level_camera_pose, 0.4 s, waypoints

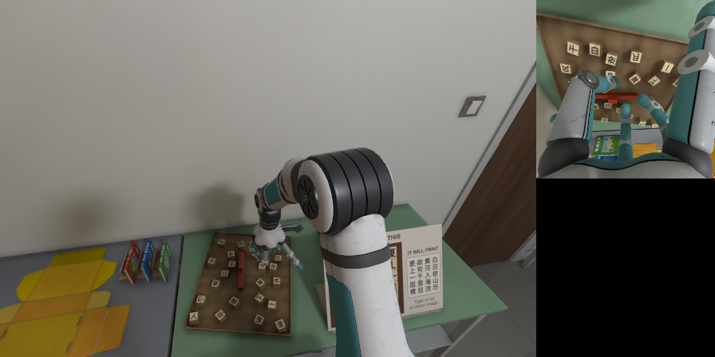R 4 720 553, 0 100 0, -75 0 -66, 39, tips 0 -27 146, 112 -36 130, 16 22 147, -16 23 146, -112 -36 130. Base. Camera 876, 0 58 81, 100 0 0
R501680388500600500425500434039t500500500i500500500m500500500r500500500l500500500 B500500500

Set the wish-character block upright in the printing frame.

R479692416500600500413500450039i502500499l498500499
